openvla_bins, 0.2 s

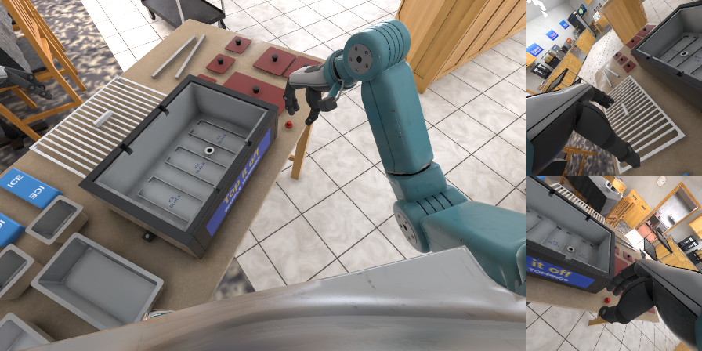R 84 -139 562, 1 51 86, -63 -67 40, 32, tips 15 21 124, 24 67 126, 6 69 126. L -505 -134 525, 0 50 86, -39 80 -46, 96, tips 15 12 123, 21 -106 124, 4 -106 125. Base. Head -12 60. Camera 578, 0 -51 -86

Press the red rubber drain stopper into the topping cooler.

127 111 140 129 117 111 58 128 130 128 128 126 128 128 128 128 128 128 128 128 128 128 255 128 128 128 128 128 128 128 128 128 128 128 128 128 128
